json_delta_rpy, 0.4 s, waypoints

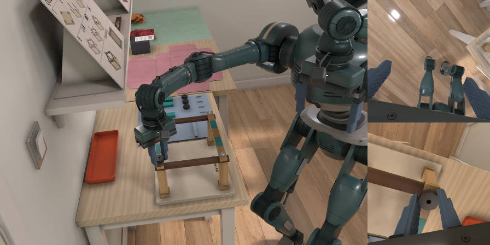R 627 -185 164, 1 0 -100, 100 -8 1, 27. L 450 214 398, 0 0 -100, 0 -100 0, 110. Base. Camera 1086 547 840, -51 -66 -55, -76 65 -8

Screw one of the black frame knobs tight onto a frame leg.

{"right": {"position": {"x": 0.1, "y": -0.2, "z": 0.0}, "rotation": {"roll": -0.1, "pitch": 0.2, "yaw": -17.9}, "grip": 0.00}, "left": {"position": {"x": -0.1, "y": -0.1, "z": 0.1}}, "base": {"forward": 0.1, "left": -0.1, "turn_left": 0.0}}
